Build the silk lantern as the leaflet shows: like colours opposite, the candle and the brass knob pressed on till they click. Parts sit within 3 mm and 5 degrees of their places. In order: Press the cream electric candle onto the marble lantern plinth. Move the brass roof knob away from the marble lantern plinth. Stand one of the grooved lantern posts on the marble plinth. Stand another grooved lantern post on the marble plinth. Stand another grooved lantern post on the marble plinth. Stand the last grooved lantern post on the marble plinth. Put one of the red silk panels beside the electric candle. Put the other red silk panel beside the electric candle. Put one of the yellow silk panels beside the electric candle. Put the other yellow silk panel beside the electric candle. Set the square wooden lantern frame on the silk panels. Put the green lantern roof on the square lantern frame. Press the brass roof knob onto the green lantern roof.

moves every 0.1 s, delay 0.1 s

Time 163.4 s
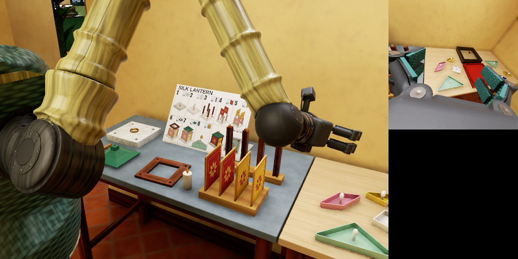C525 R582581418571535561564503423112e484471439

hold
R499497500
R499491500e500492500
R500484500e502484500
R500478500e500478500
R499474500e495477500
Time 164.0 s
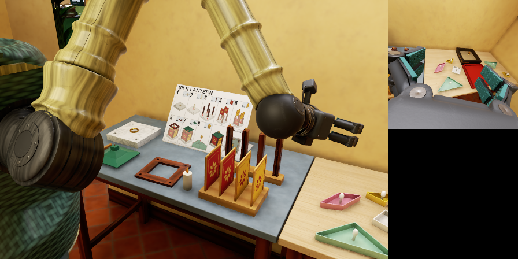C525 R582577418571535561564503423112e484468439

R499475500e496477500
R499478500e499479500
R500479500e500480500
R500480500e500480500
R500481500e501480500
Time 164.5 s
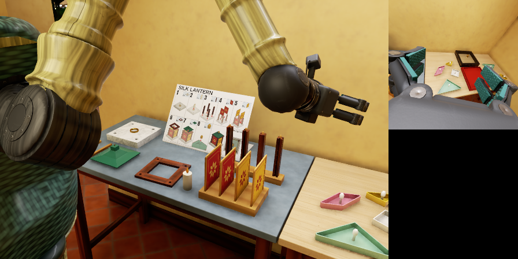C525 R582563417571535561564503423112e482456439

R499481500e501481500
R499484501e504482501
R500492501e506488501
R500498500
hold
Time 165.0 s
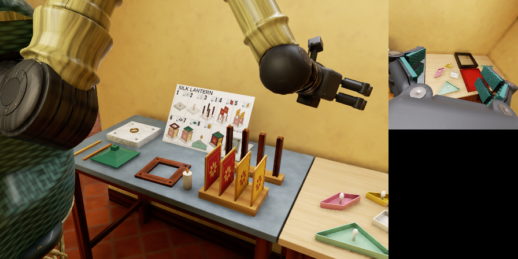C525 R582556418571535561564503423112e484446439

hold
hold
hold
B499500507
B496500520
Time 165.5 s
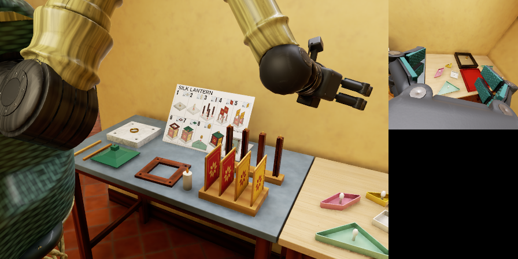C525 R582556418571535561564503423112e484446439

R499499502 B494500531
R498499502 B494500529
B496500517
R501500498
B500500502
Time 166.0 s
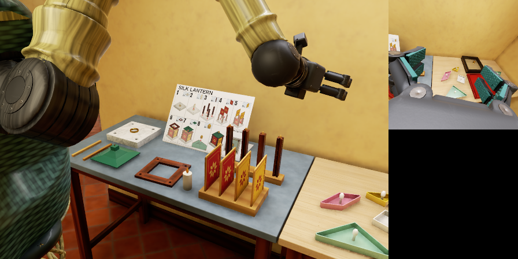C525 R578556432566535566570503429112e478446445

B500500503
B499500505
B498500506
B498500508
B498500509
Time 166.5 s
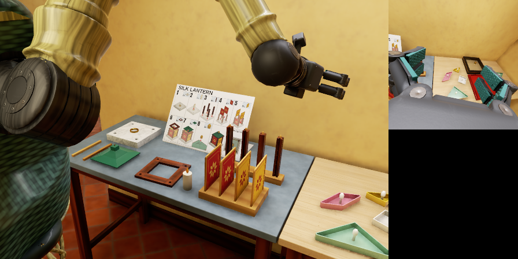C525 R577556434565535568571503430112e478446446

B498500510
B498500512
B498500513
B497500514
B497500515
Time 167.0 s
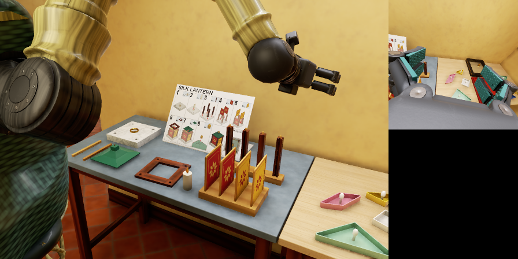C525 R574556442562535570574503433112e475446449

B497500515
B497500516
B497500517
B496500517
B496500517
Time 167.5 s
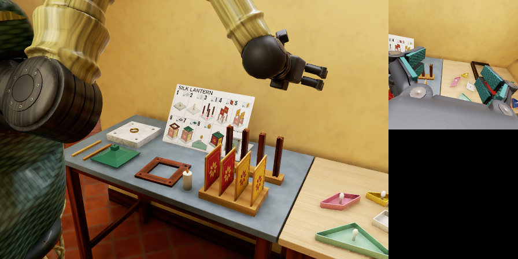C525 R570556452557535574578503438112e470446453

B497500518
B497500518
B496500518
R499500500 B496500517
B497500516
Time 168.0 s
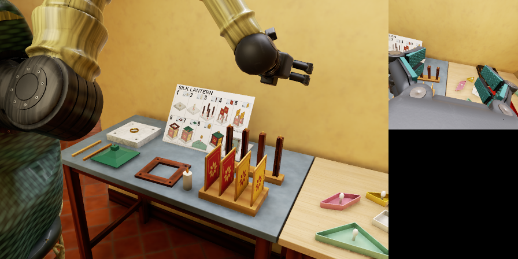C525 R564556463552535578582503443112e464446456

B497500516
B497500516
B497500515
B497500514
B497500513
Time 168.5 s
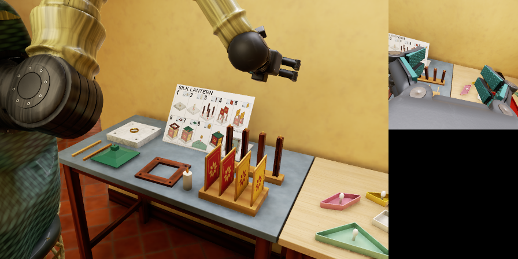C525 R559556472547535581586503448112e459446460

B498500511
B498500510
B498500509
B498500508
B499500507
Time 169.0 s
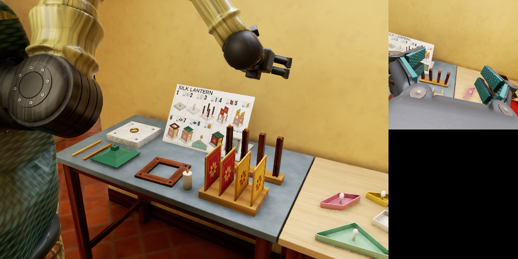C525 R555556477544535583588503452112e456446462

B499500505
B499500503
B500500502
hold
hold
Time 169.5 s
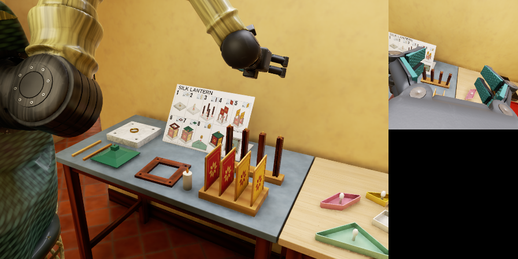C525 R553556479543535583588503453112e454446462

hold
hold
hold
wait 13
B503500508
B510500523
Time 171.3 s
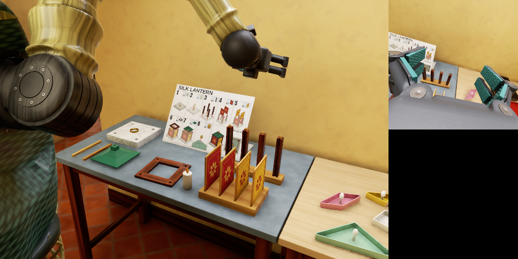C525 R553556480543535583588503453112e454446462

R499500503 B515500535
R498501506 B515500535
B510500524
R500498496
R501498492
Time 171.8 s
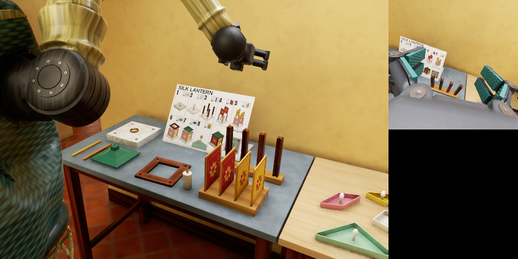C525 R544557504534536587593503462112e447446475

R501499496
hold
hold
hold
hold
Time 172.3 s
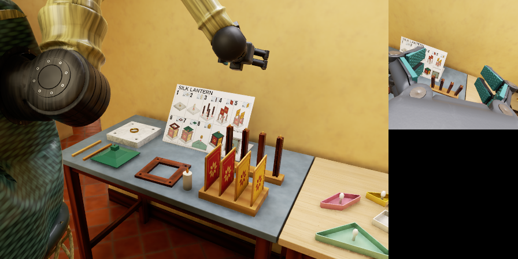C525 R544556503534535587593503463112e447446476

hold
hold
hold
hold
hold
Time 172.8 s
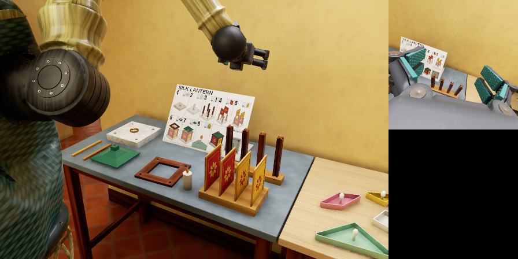C525 R544556503534535587593503462112e447446476

R499501501501501502500
R499503504502501503500
R498504505503501504500e504502502
R498504505503502506500e504503503
R497505505504502507500e505502502
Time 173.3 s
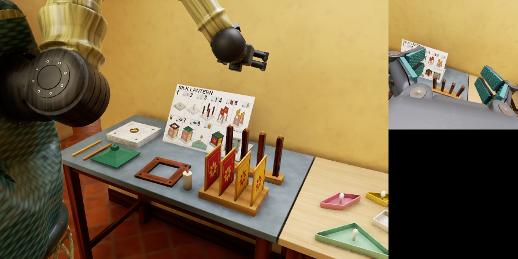C525 R544557504534534588592508461112e448446476

R497506506505503508500e507502502
R497508508506503510500e508503503
R496509510506503511500e509503503
R495510510507504512500e510503503
R495510510508505513500e511504503
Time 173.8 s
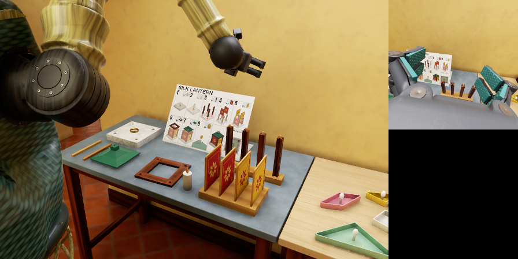C525 R542561508533531589587527458112e452448477

R494510510509505515500e511505504
R494511512509505516500e512505504
R493513512510505517500e514505504
R493514512510505518500e515506504
R492513512511506519500e514507504
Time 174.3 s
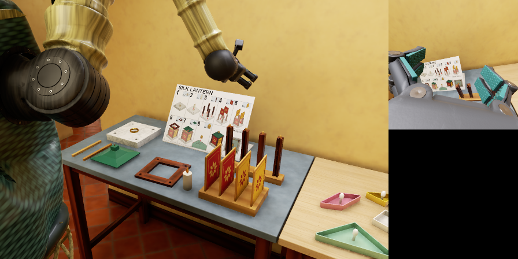C525 R539568514534526591570558458112e458450479

R491513513512506521500e515507504
R491514513512507522500e516507504
R491514513513507523500e517508504
R490515512514507523500e518509505
R489515511514507524500e518510504
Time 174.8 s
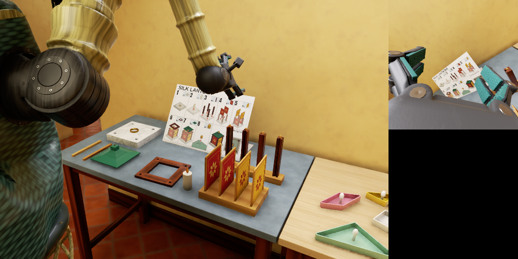C525 R535575521537519591535588468112e467454481

R489514511515508526500e518509504
R489515510515508527500e519509504
R488515510515508527500e519510503
R487515509517509528500e519511503
R487514508517509528500e520512503
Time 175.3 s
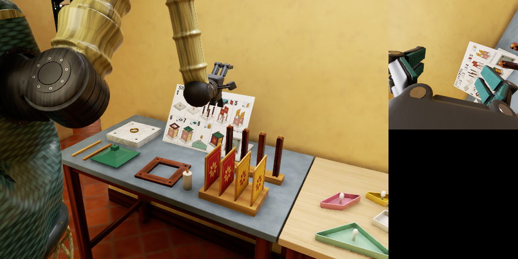C525 R529584527543512589484599494112e477459483

R487513507517509528500e520511502
R487513506518510528500e520512502
R487513505519510529500e520513502
R486512504520511530500e520513501
R486511503520511529500e520513501
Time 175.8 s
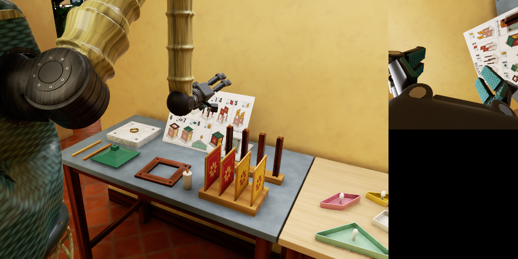C525 R522592531555508583438571534112e488466484

R486511502520512529500e520514500
R486510501521512529500e520514499
R485510500521512528500e520514499
R485509498522514527500e521515499
R485507497522514527500e520515498
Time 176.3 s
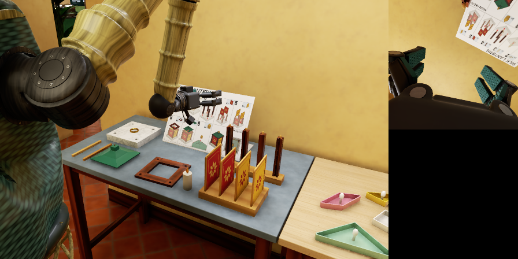C525 R514598532568511572427510568112e500473484

R485506496523514526500e519514497
R485505495523516526500e519514496
R485505494523517525500e520514496
R484503494523517524500e520514496
R484502493523517523500e519514495
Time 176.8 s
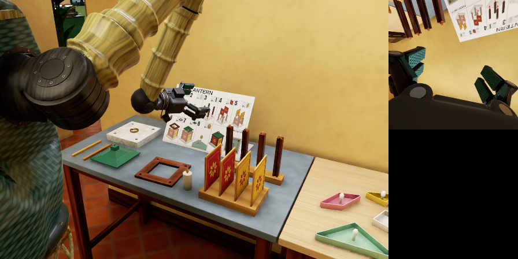C525 R506601530581520556461447576112e511482482

R485501492522518522500e519514494
R485501491522519521500e520515493
R485500490522519520500e521516492
R484499489521519520500e524516489
R485499488521520521500e526519486
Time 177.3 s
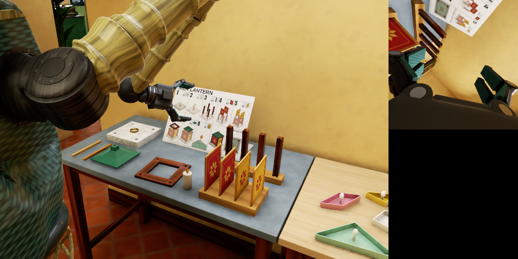C525 R497602525586535538514414548112e522490479

R487499488520520521500e529522483
R489500489518518519500e531523481
R492500490516516517500e529523480
R494500491515514516500e527522478
R496499491514513515500e527521476
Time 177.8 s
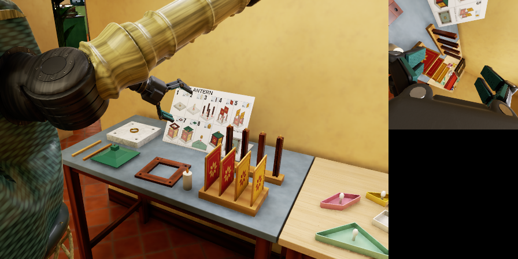C525 R490601519580556524556418503112e537502470

R497498491512512514500e525522476
R499498492511511513500e523521476
R500497493511511512500e521520476
R501497493511511511500e521520475
R502496493511511511500e517518475
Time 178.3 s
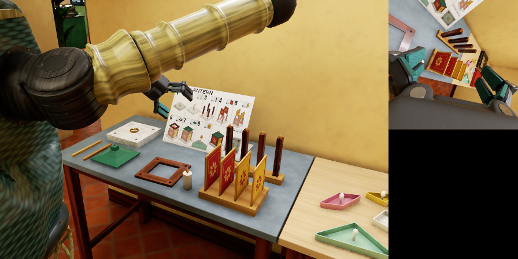C525 R489600514568570521573438470112e551513456

R503495493510511510500e517517475
R503494493509511509500e515517477
R504494494509511509500e514516476
R504494494509510509500e513515475
R505495493508510508500e511514477
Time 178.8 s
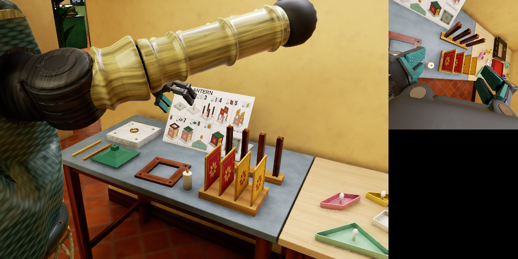C525 R491598511559578522573461444112e560523443

R505495493508510507500e511514478
R505494494507509506500e510513479
R505494494507509506500e508511480
R505495494506508506500e507509480
R505495495506508505500e506509483
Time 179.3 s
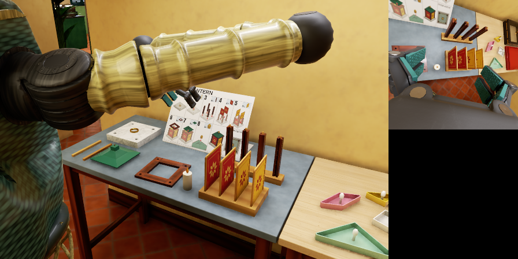C525 R494595507552582524565480427112e565530431

R505495495505508504500
R504496495505507504500
R504496496505506504500
R504496496504505503500e503508488
R503496496503504503500
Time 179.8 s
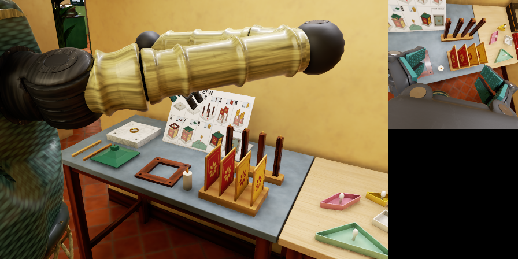C525 R497592504548584525556493417112e568533422

R502497497502504502500
R502498497502503502500
R502498498502503501500
R501498498501502501500
hold
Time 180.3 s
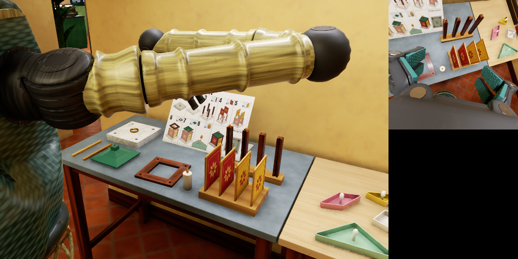C525 R499591503546585526550499413112e569536417

R500499500
hold
hold
R499500500
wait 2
R498500500
hold
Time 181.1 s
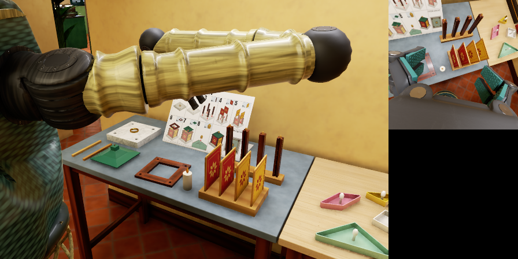C525 R499591502546585526550500413112e569536417

hold
R499508501501500500495
R499519503501500500484
R498531505
R497541506500500500487e499513512
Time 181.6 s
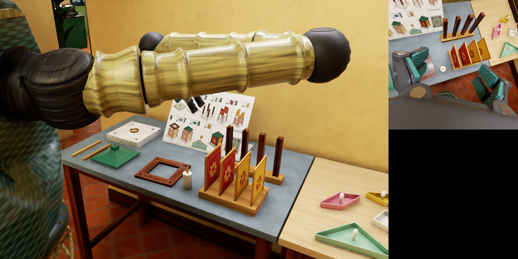C525 R498595503546585527549500413097e569536418

R497546506e497516515
R497549506500500500486
R497549506
R498550506500500500493
R498549505
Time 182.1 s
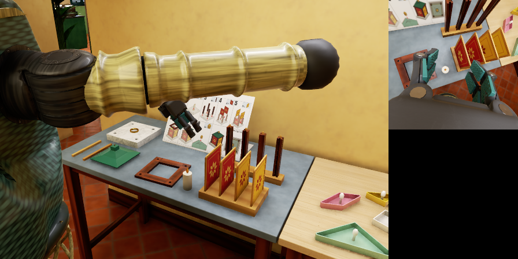C525 R497620506547585526549500413072e568544426

R498549503
R498547501e497518512
R499542500e498517509
R499531500e497513508
R499519500
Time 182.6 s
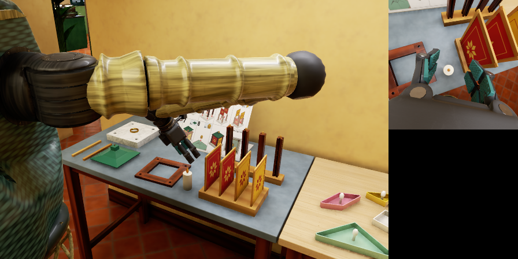C525 R497646508547585526549499413067e565552435

R499510500
hold
hold
hold
hold
hold
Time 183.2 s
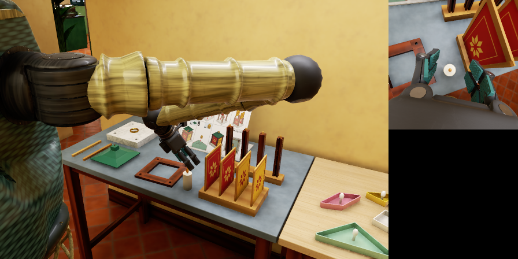C525 R497651508546585526549500413067e565554437

R500499500
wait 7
R500508500
R500517500500500500495
R500526500
R499532500500500501490
